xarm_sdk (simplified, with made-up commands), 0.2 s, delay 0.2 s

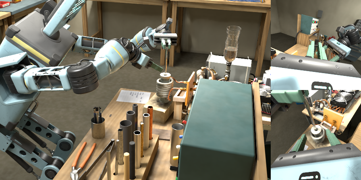R 630 6 264, 68 46 -57, 56 -83 1, 68. L 679 51 350, 8 -100 0, -100 -8 1, 12. Base. Camera 660 -1429 865, -7 89 -45, 100 9 1
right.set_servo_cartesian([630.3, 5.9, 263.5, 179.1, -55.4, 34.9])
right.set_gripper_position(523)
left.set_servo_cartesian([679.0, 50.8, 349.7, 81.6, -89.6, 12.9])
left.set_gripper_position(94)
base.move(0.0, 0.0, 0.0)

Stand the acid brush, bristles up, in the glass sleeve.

right.set_servo_cartesian([630.3, 5.8, 263.5, 179.1, -55.4, 34.9])
left.set_servo_cartesian([679.8, 48.4, 334.0, 84.2, -89.6, 10.3])
left.set_gripper_position(1)
